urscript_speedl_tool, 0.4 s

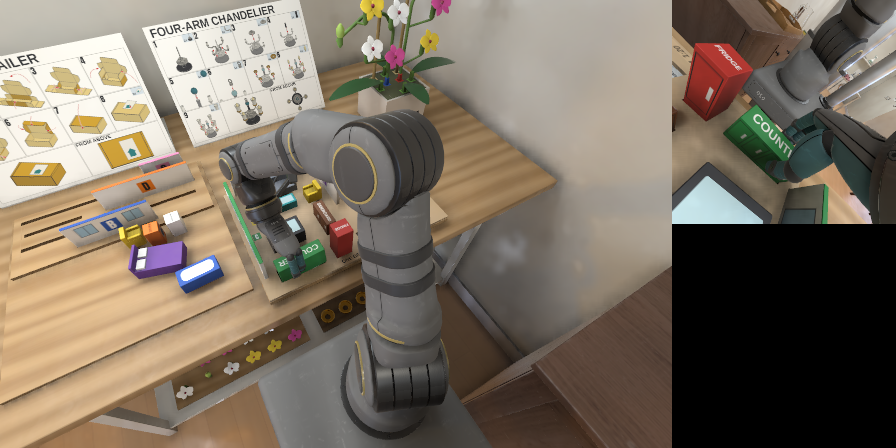R -84 560 324, 4 100 0, 50 -2 -87, 25, tips 12 20 104, 17 57 105, 4 57 105. Base. Camera 613, 0 80 60, 100 0 0

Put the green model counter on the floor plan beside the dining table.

speedl(in_tool([-0.003, -0.012, -0.013, -0.21, -0.06, 0.03]), a=5)
rq_move(225)
set_thumb([0.002, -0.002, 0.001])
set_index([0.000, 0.000, 0.000])
set_middle([0.000, 0.000, 0.000])
set_base([0.000, 0.000, 0.000])
